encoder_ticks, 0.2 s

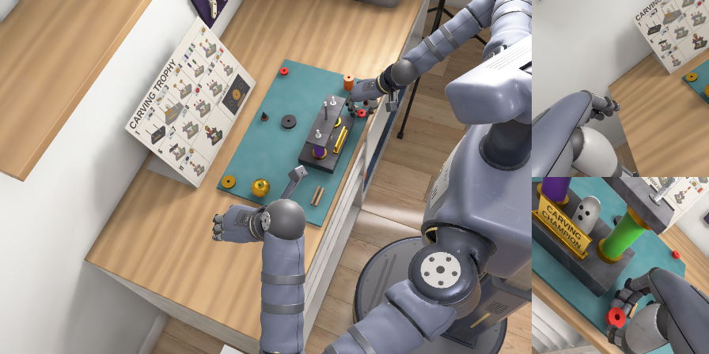R joints 19 79 -64 118 16 -33 65, 398 -337 824, 0 1 -100, 98 18 0, 19, tips 15 29 124, 24 64 125, 6 63 125, -10 40 64, -21 39 57. L joints 73 63 -49 134 68 -98 60, 447 239 1162, 0 0 -100, -100 0 0, 96, tips 15 12 123, 21 -106 124, 4 -106 125, -13 -107 122, -28 -104 102. Torso joints 763. Base. Camera 151 502 2114, 30 -36 -88, -90 -41 -13
2264,2946,1325,3390,2231,1671,2782,19,15,29,124,24,64,125,6,63,125,-10,40,64,-21,39,57,2874,2767,1495,3567,2818,935,2734,96,15,12,123,21,-106,124,4,-106,125,-13,-107,122,-28,-104,102,763,0,0,2048

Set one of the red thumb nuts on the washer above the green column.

2264,2946,1325,3390,2231,1671,2781,4,17,47,118,22,52,122,5,54,121,-10,40,61,-20,40,55,2874,2767,1495,3567,2818,934,2734,96,15,12,123,21,-106,124,4,-106,125,-13,-107,122,-28,-104,102,763,0,0,2048
